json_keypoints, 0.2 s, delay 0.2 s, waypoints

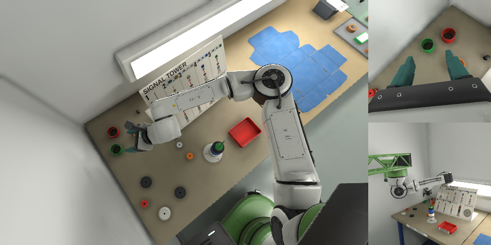R 864 160 136, 49 51 -71, 72 -70 0, 65. Base. Camera 602 138 860, 22 -25 -94, -70 -72 2
{"arm": {"points": [805.1, 99.1, 220.6, 833.8, 189.7, 136.0, 894.6, 130.3, 135.6]}, "base": [0.0, 0.0, 0.000]}

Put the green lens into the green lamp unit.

{"arm": {"points": [835.1, 154.1, 166.6, 869.2, 242.4, 81.6, 925.9, 179.3, 81.1]}, "base": [-0.5, -0.3, 0.000]}
